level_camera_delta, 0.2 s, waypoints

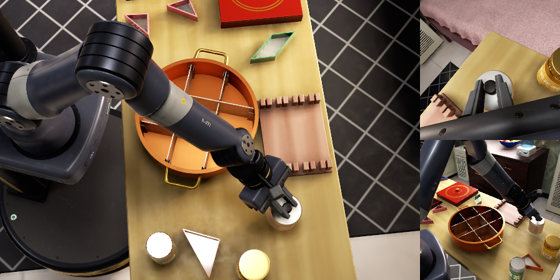R 163 1161 228, 56 74 -38, -56 0 -83, 20. Base. Camera 2042, 0 95 31, 100 0 0

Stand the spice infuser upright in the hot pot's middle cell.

R496451506500500500480 B500500500
